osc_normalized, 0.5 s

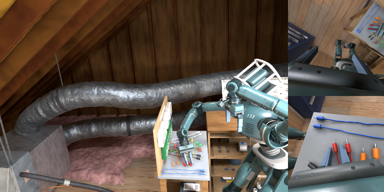R 474 -98 16, -4 58 -81, 100 7 0, 25. L 331 250 448, 0 0 -100, 0 -100 0, 110. Base. Camera 886 1316 1038, -10 -94 -32, -98 14 -11

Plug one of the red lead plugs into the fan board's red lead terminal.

[-0.002, 0.017, -0.007, 0.000, 0.000, 0.000, 0.55, 0.000, 0.000, 0.000, 0.000, 0.000, 0.000, -1.00, 0.000, 0.000, 0.000]
